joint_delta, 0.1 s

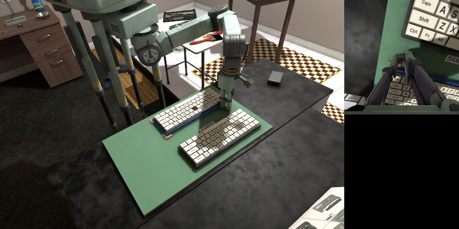R joints -59 103 77 115 73 96 -57, 654 -4 36, 0 0 -100, -2 -100 0, 15. Torso joints 591. Base. Camera 949 -620 635, -51 51 -69, 77 63 -10

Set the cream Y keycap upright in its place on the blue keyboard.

R502520473483472519505495 B500500500
